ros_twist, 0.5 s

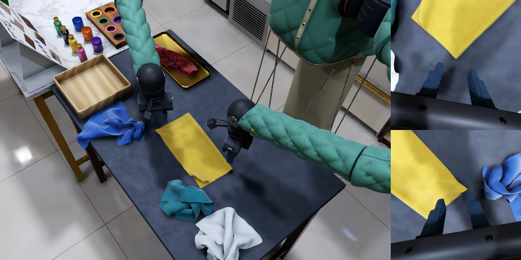R 704 -14 99, -4 -1 -100, 89 -45 -3, 35. L 562 242 100, 5 0 -100, -86 -50 -4, 41. Base. Camera 992 712 1104, -30 -50 -81, -86 51 0

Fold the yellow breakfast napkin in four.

right_twist: {linear: {x: -0.008, y: 0.052, z: -0.005}, angular: {x: -0.04, y: 0.06, z: -0.69}}
right_gripper: {position: 0.035}
left_twist: {linear: {x: -0.007, y: -0.074, z: -0.016}, angular: {x: -0.03, y: -0.06, z: 0.57}}
left_gripper: {position: 0.041}
cmd_vel: {linear: {x: 0.000, y: 0.000}, angular: {z: 0.000}}
